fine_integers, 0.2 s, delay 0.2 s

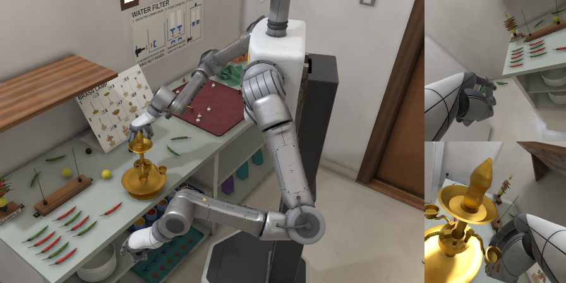R 560 -13 162, -1 9 -100, 85 53 4, 27, tips 15 29 134, 26 72 135, 7 72 135, -11 47 60. L 344 562 204, 0 0 -100, -99 -17 0, 0, tips 27 -85 102, 31 -119 131, 6 -43 70, -11 -41 64. Base. Camera 26 1246 1189, 14 -79 -60, -98 -20 2
55957,-1340,16221,-14981,-26995,-1232,2664,1512,2945,13374,2584,7216,13493,728,7241,13489,-1073,4699,6013,34394,56250,20367,-24031,20220,-17,0,2719,-8517,10193,3141,-11851,13143,556,-4330,7015,-1064,-4068,6377,0,0,0

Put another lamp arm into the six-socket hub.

55880,-1366,15762,-15035,-27102,-1011,1149,1113,5046,12673,2389,6123,13193,711,6342,13187,-1071,4704,6011,34412,56286,20340,-24034,20224,-17,0,2685,-8466,10269,3121,-11793,13145,628,-4305,6876,-1064,-4055,6451,0,0,1
